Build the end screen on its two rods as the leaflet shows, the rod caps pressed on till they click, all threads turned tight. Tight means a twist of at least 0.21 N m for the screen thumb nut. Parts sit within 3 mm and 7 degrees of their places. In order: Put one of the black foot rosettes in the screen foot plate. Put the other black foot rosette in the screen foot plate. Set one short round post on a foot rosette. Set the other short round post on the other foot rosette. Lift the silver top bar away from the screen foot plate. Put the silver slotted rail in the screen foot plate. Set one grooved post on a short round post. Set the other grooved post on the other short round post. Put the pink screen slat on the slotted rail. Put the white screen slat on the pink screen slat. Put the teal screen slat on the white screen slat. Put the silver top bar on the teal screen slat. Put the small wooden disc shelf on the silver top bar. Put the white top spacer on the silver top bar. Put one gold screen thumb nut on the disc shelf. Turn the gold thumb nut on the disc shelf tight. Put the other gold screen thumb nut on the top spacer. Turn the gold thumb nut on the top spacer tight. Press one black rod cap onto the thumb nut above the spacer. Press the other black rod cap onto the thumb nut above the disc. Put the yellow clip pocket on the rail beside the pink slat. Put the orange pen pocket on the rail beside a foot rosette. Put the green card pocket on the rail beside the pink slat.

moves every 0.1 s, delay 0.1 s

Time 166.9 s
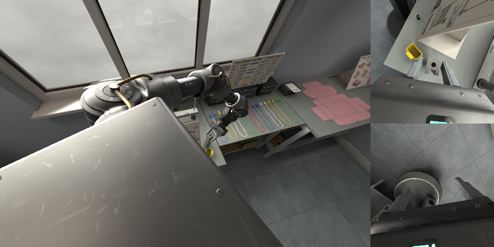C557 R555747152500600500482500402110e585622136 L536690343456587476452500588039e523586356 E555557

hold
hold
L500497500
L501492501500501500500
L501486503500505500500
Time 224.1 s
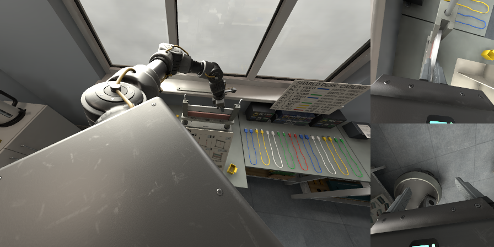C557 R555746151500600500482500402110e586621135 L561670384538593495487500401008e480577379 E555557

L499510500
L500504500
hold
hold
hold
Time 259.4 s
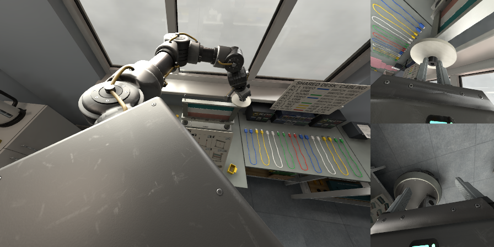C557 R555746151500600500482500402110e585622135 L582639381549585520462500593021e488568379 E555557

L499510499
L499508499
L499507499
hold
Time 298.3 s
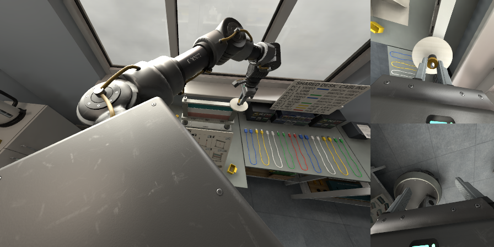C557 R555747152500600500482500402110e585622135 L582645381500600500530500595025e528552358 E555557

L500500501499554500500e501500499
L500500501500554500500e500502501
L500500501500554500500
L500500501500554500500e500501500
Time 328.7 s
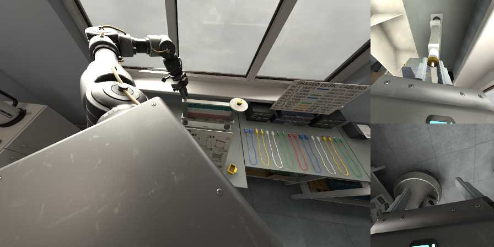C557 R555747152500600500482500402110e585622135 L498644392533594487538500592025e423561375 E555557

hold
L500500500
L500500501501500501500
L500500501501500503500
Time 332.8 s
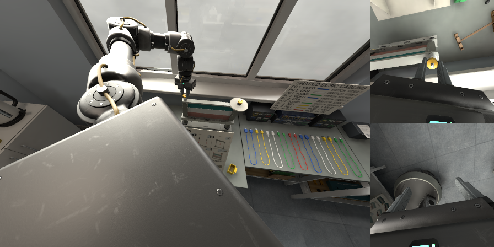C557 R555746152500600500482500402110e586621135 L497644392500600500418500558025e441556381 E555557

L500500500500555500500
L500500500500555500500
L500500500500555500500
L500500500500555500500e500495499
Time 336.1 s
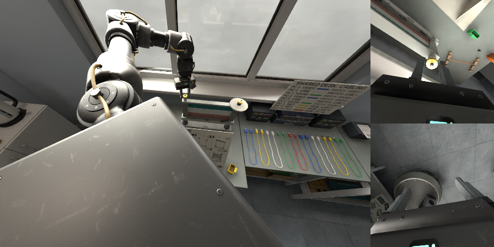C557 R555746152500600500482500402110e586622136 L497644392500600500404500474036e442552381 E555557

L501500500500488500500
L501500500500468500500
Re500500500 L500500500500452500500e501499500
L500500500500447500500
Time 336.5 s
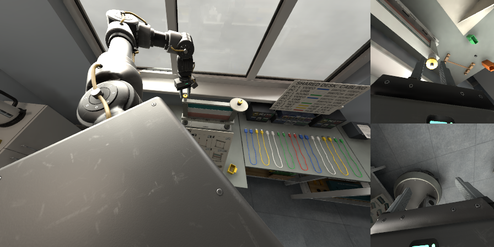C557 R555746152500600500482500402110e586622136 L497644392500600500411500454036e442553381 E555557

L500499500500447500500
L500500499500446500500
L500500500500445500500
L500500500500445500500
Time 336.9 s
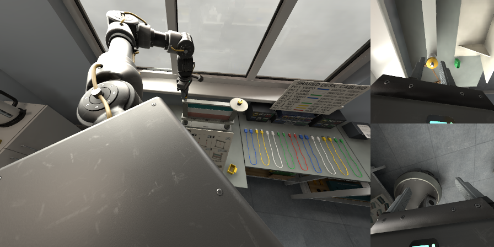C557 R555746152500600500482500402110e586622136 L497644392500600500468500405036e442553381 E555557

Re500500500 L500499500500446500500e500499500
L500500499500447500500
L500500500500447500500
L500500500500446500500
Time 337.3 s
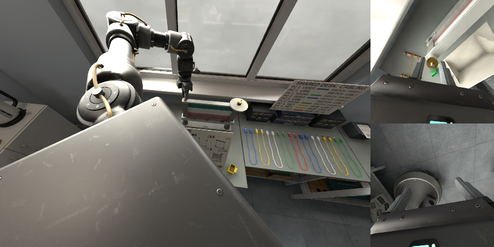C557 R555746151500600500482500402110e586622136 L497644392500600500546500411036e442554381 E555557

L500500500500446500500
L500500500500446500500
L500500500500446500500e500499501
L500500500500446500500
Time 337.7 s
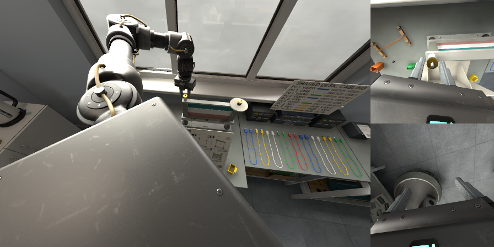C557 R555746151500600500482500402110e586622136 L497644392500600500595500469036e442555381 E555557

L500500500500447500500
L500500500500446501500
L500500500500447500500
L500500500500446500500
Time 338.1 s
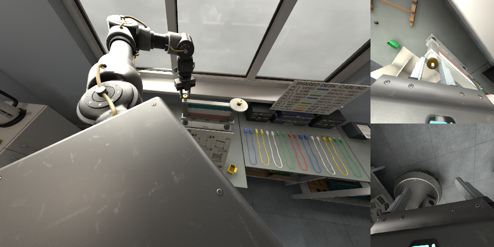C557 R555747152500600500482500402110e586622136 L497645392500600500589500545036e442556381 E555557

Re501500500 L499500499500446500500e500499500
L500499500500446500500
L501499500500447500500
L500500500500446500500
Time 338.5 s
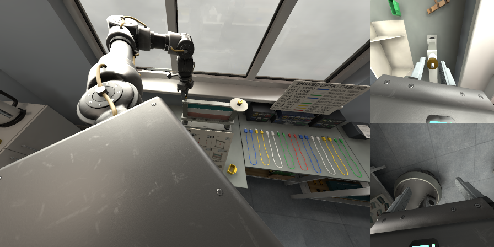C557 R555747152500600500482500402110e586622136 L497644392500600500531500595036e441556381 E555557

L500501500500446500500
L500500500500447500500
L500500500500447500500e501499501
L500500499500446500500
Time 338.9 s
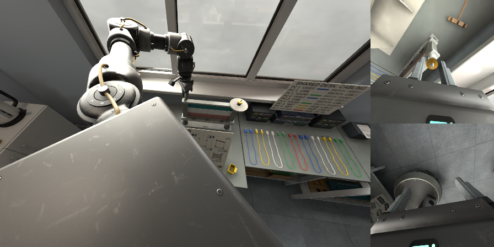C557 R555747151500600500482500402110e586622136 L497645392500600500455500589036e441557381 E555557

L500499499500458500500
L500500500500479500500
hold
L500500500
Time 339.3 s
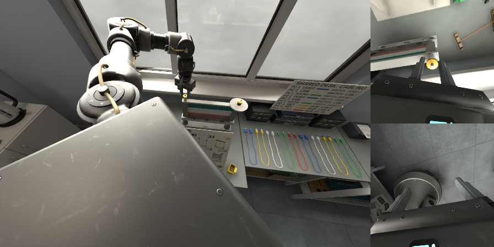C557 R555747152500600500482500402110e586622136 L497644392500600500413500550036e441557381 E555557

hold
L500499500500500500464
hold
hold
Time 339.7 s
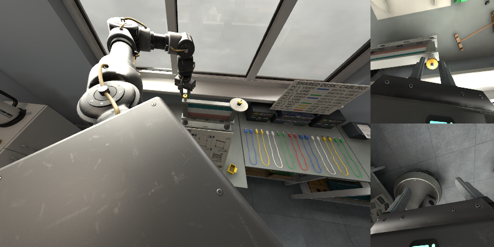C557 R555747151500600500482500402110e586622136 L497644392500600500413500549035e441557381 E555557

hold
hold
hold
L499500500500512500500
L499501500500533500500
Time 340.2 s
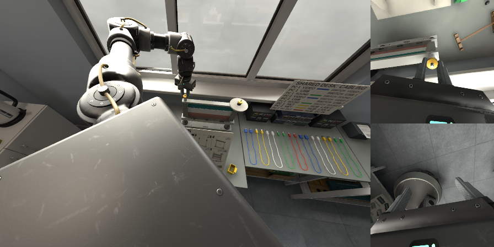C557 R555747152500600500482500402110e586622136 L497644392500600500416500554025e441557381 E555557

L500501500500548500500
L500501500499554500500e501497500
L500501500499554500500
L500501500500553500500
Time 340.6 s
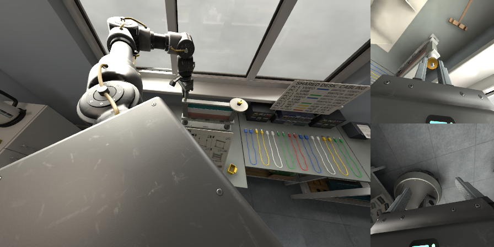C557 R555747152500600500482500402110e586622136 L497644392500600500465500594025e441557381 E555557

L500500500500554500500
L500500500500554500500
L500501499500554500500e500496500
L499501499500553500500
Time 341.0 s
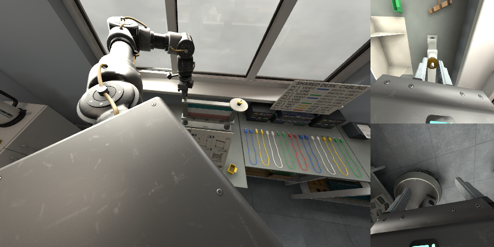C557 R555747152500600500482500402110e586622136 L497644392500600500542500591025e441556381 E555557

L499501499500554500500
L499501499500554500500
L499501499500554500500
L499500499500554500500
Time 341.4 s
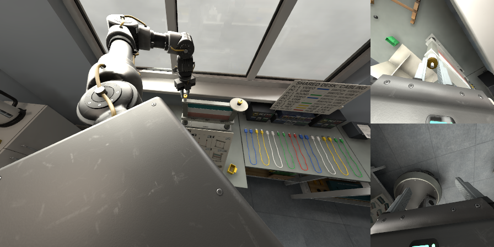C557 R555746151500600500482499402110e586622136 L497644392500600500594500535025e441555381 E555557

L499500499500554500500e501496501
Re498500498 L499500499500554500500
L499500499500553500500e501497501
Re501501498 L499500499500553500500
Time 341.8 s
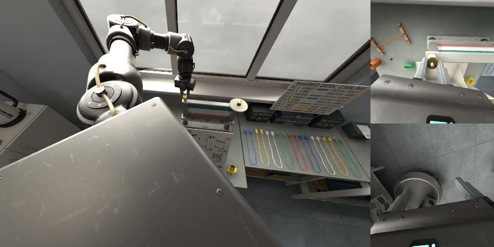C557 R555747151500600499482499402110e585622136 L497645392500600500587500450025e442555381 E555557

L499501499500554500500e501496499
Re502501499 L499501499500554500500
L499501499500554500500e501497499
L499501499500554500500
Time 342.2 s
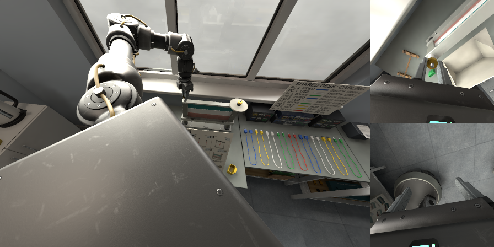C557 R555747152500600500482500402110e585622136 L497645392500600500535500406025e442554381 E555557

L499501499500553501500
L499500500500554501500
L499500500500555500500
Re501500500 L499500500500554500500e501496500
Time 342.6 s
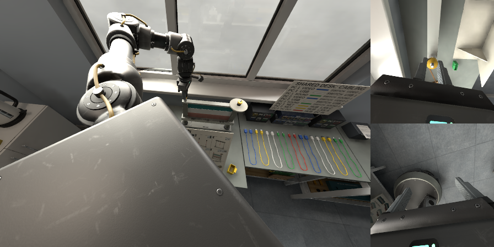C557 R555747152500600500482499402110e585622136 L497645392500600500449500414025e442554381 E555557

L499500500500553501500
L499500500500554500500
L499500500500542500500
L499500500500521500500
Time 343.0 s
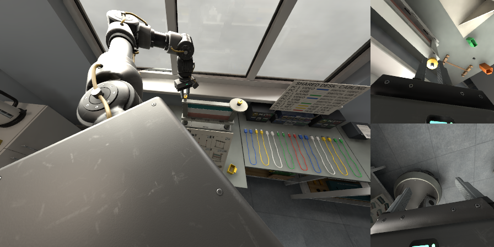C557 R555747152500600500482500402110e585622136 L497645392500600500407500463025e442553382 E555557

L499500500500506500500
hold
hold
L499500500500499500511
hold
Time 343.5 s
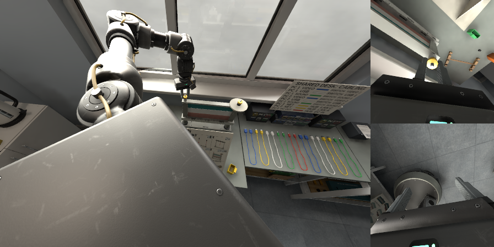C557 R555747152500600500482500402110e585622136 L497645392500600500403500474025e442553382 E555557

hold
hold
L501500500500488500500
L501500500500468500500
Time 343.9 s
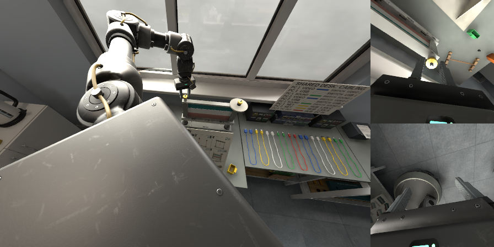C557 R555747151500600500482500402110e585622136 L497645392500600500404500473036e442553381 E555557

L501500499500453500500
Re501500500 L500500500500447500500e501499500
L500500500500446500500
L500499500500446500500
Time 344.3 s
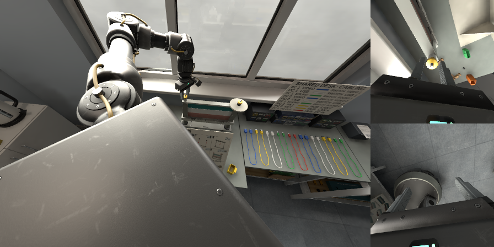C557 R555747152500600500482500402110e585622136 L497645392500600500435500424036e442553382 E555557

L499500499500446500500
L500500500500446500500
L500500500500446500500
L500500500500446500500
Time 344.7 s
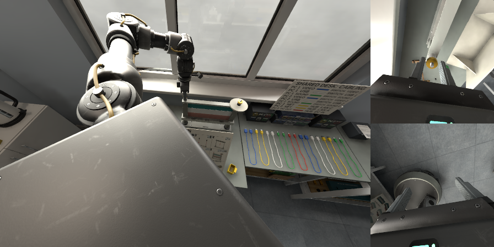C557 R555747152500600500482500402110e586622136 L497645392500600500508500400036e442554381 E555557

Re501500500 L500500500500447500500e501499500
L500500500500446500500
L500499500500446500500
L500500500500446500500
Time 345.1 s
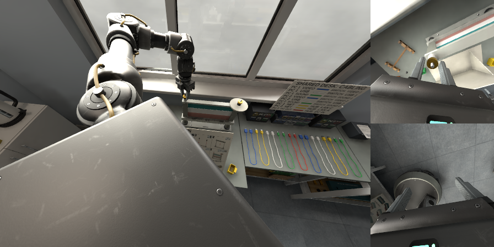C557 R555747152500600500482500402110e586622136 L497645392500600500576500435036e442554381 E555557

L500500500500446500500
L500500500500447500500
Re501500500 L500500500500446500500e501499500
L500500500500446501500
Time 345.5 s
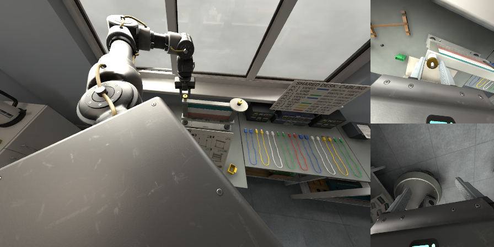C557 R555747151500600500482500402110e586622136 L497645392500600500598500518036e442555381 E555557

L500499500500447500500
L500500500500447500500
L500500500500446500500
L500500500500446500500
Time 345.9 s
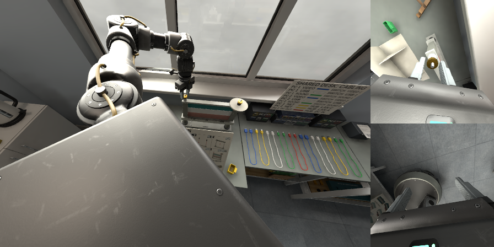C557 R555747152500600500482500402110e586622136 L497645392500600500565500576036e441556381 E555557

L499500500500447500500e500500501
L500500500500447500500
L501500499500446500500
L500500499500446500500
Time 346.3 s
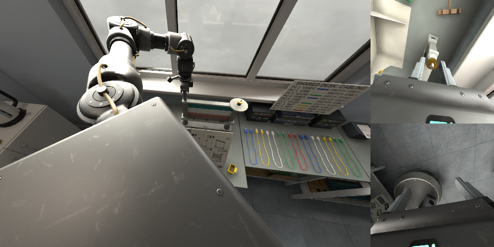C557 R555747151500600500482500402110e586622136 L497645392500600500493500600036e441556381 E555557

L500500500500446500500
L500500500500446500500e501499501
L500500500500458500500
L500499500500479500500
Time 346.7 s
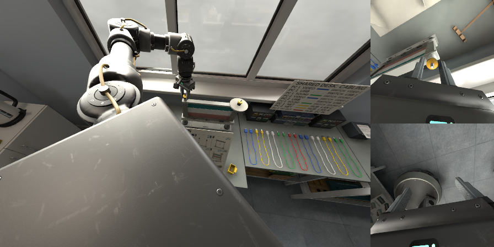C557 R555746151500600500482499402110e586622136 L497645392500600500419500558036e442557381 E555557

hold
hold
hold
L500500500500501500464
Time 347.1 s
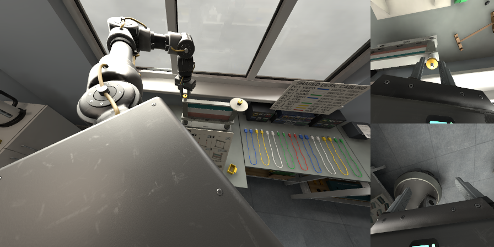C557 R555746151500600500482500402110e586622136 L497644392500600500413500549036e442557381 E555557

hold
hold
hold
L500500500500511500500
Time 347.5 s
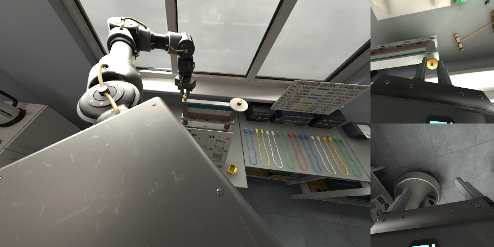C557 R555746152500600500482500402110e586622136 L497644392500600500413500550025e441557381 E555557

L500500500500532500500
L500500500500548500500
L500500500500553500500
L500500500500554500500e500497500
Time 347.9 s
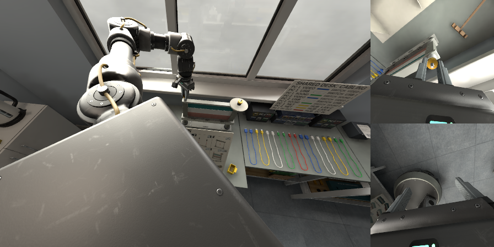C557 R555746152500600500482500402110e586622136 L497644392500600500448500585025e442557381 E555557

L500500500500554500500
L500500500500555500500
L500500500499554500500
L500500499499553500500
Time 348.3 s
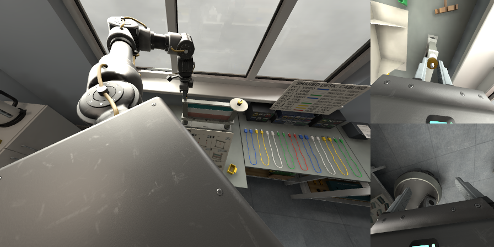C557 R555747152500600500482500402110e586622136 L497645392500600500523500597025e442557381 E555557

L500500499500553500500e500495501
L500500499500554500500
L500500499500554500500
L500500499500554500500
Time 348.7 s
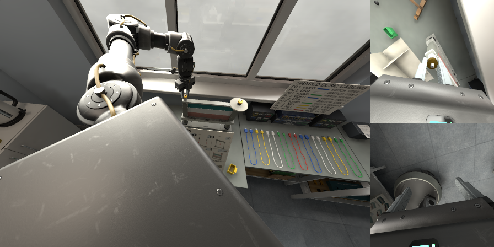C557 R555746151500600499482499402110e586622136 L497644392500600500585500553025e442555381 E555557

L500500499500554500500
L499500499500554500500
L499500499500554500500e500496499
L499500499500554500500
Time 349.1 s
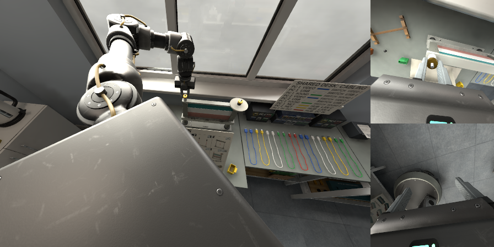C557 R555746151500600500482499402110e586622136 L497645392500600500595500468025e442555381 E555557

L499500499500554500500
L499500499500554500500
L499500499500554500500
L499500499500554500500
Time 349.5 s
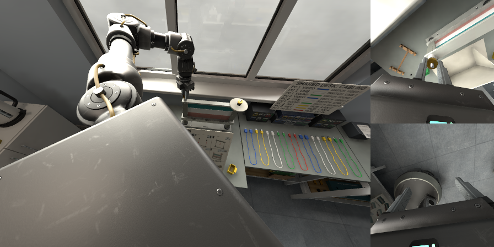C557 R555747151500600500482499402110e586622136 L497645392500600500544500410025e442554381 E555557

Re501500500 L499500499500554500500e501496500
L499500499500553500500
L499500500500554500500
L499500500500554500500
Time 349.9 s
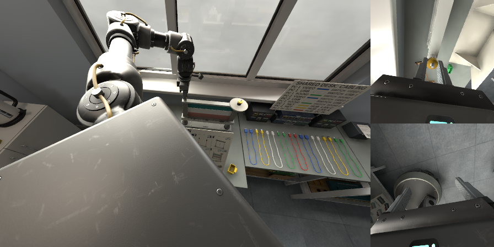C557 R555747151500600500482500402110e586622136 L497645392500600500477500403025e442553381 E555557

L499500500500554500500
L499500500500553500500e503496499
Re498500497 L499500500500554500500
L499500500500542500500
